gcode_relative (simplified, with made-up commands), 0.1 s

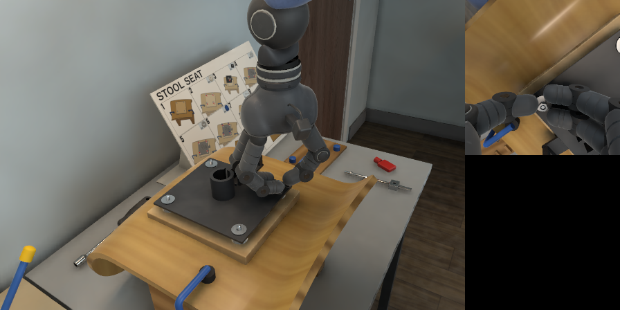R 403 -582 233, -1 0 -100, 100 -6 -1, 7, tips 0 -16 159, 15 10 158, -15 16 161. Base. Camera 601 -107 625, -21 -81 -54, -95 29 -7

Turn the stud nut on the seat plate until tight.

G91 G1 X-1.4 Y-0.5 Z0.1 A0.0 B-0.1 C9.8 S10.8
M100 (index) 0.0 1.2 1.2
